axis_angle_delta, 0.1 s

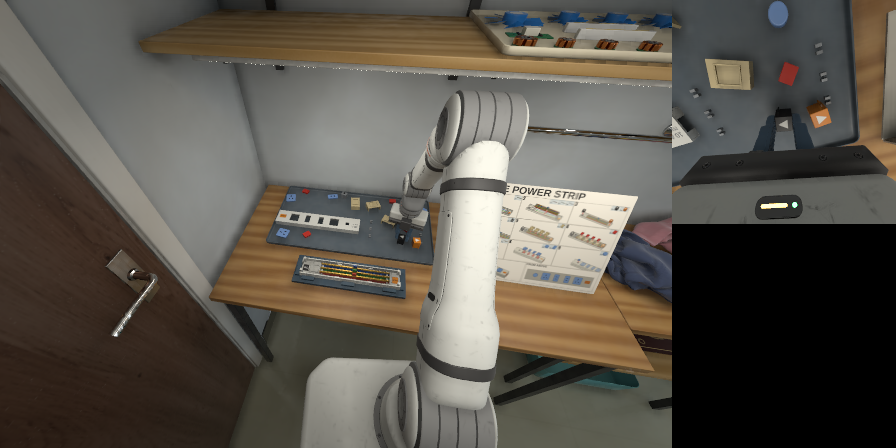R 581 -55 35, 0 0 -100, -35 -94 0, 23. Base. Camera 3 153 726, 67 2 -74, 4 -100 0

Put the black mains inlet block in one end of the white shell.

position: 0.0 0.0 0.8; gripper: 0.0
